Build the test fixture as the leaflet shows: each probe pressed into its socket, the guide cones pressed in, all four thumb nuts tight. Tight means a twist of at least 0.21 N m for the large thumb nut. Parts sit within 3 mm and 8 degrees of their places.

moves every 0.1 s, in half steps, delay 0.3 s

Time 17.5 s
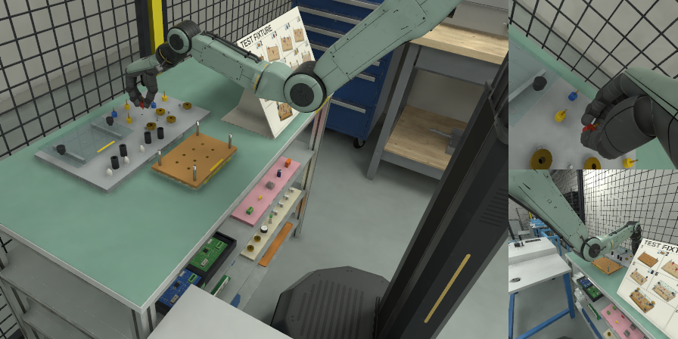C538 R431649509494600503411493544006t520544648i531569650m508569649r487551568e542606464

R551490414
R551490412
R553488411
R553490413
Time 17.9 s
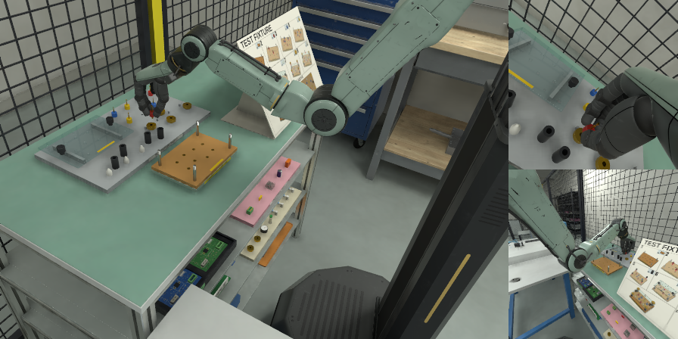C538 R443645490493600504411492544006t520544648i531569650m508569649r487551567e554614454

R551492414
R545500423
R537508434
R523518459
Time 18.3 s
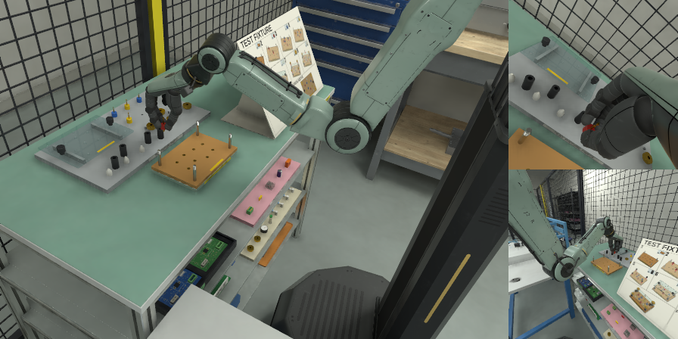C538 R454642471493600504411492544006t520544648i531569650m508569649r487551567e566620446

R511524482
R503518495
hold
R500500500
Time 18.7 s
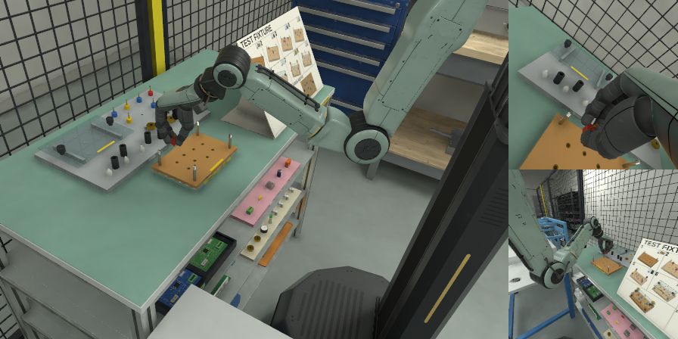C538 R462643457493600504411492544006t520544648i531569650m508569649r487551567e574622442

hold
R500502500
R502516500
R504532499
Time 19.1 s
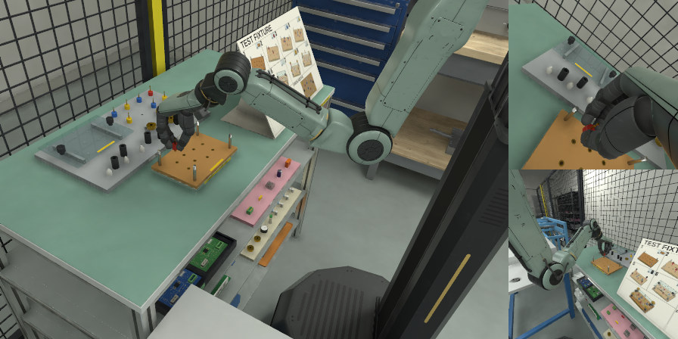C538 R463646457494600503411493544006t520544648i531569650m508569649r487551567e575622442

R504536497
R504534497
R504524499
R502514500
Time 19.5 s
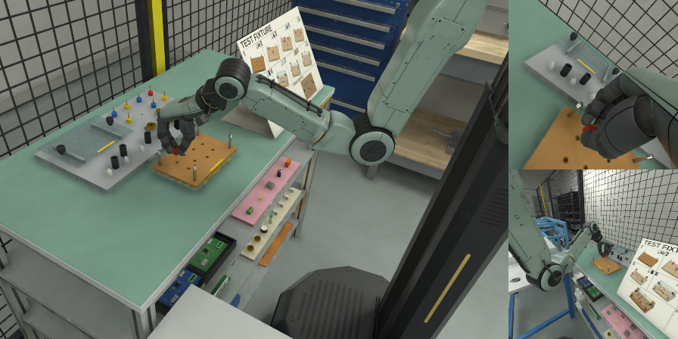C538 R463650456494600503411494544006t520544648i531569650m508569649r487551567e577622442

R500510500
R502512500
hold
hold
